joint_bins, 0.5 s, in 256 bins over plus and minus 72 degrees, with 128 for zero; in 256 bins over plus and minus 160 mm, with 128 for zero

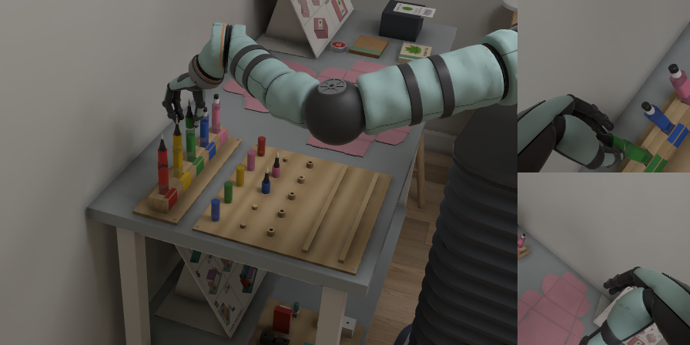R joints 116 76 -70 124 -123 106 -139, 419 -157 424, 0 0 -100, 100 0 0, 81, tips 13 -10 103, 18 89 104, 3 90 105. L joints 60 54 -52 78 71 -68 58, 637 284 122, 0 -1 -100, -100 0 0, 24, tips 13 -20 105, 20 -57 106, 5 -56 106. Torso joints 273. Base. Camera -19 1213 765, 39 -73 -56, -87 -50 5

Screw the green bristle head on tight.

128 128 128 128 128 128 128 255 128 128 128 128 128 128 128 128 128 122 136 129 143 124 124 141 67 128 128 128 128 128 128 128 128 128 128 128 128 128
